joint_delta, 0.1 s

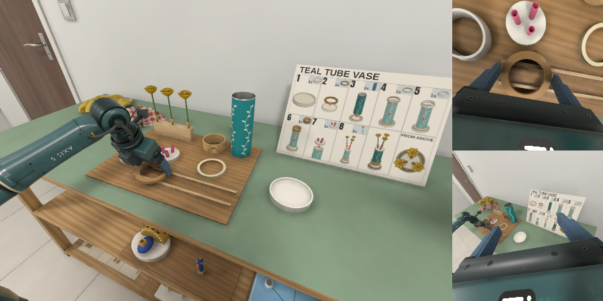R joints 30 91 36 118 -65 72 12, 342 -310 456, 83 48 -29, 51 -86 5, 110. L joints 50 60 -40 102 -114 87 21, 517 346 38, 36 -6 -93, -17 -99 -1, 99. Torso joints 250. Base. Head 14 34. Camera 115 22 417, 80 20 -56, 25 -97 0

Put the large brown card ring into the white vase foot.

L528481498509506531502495 B500500500
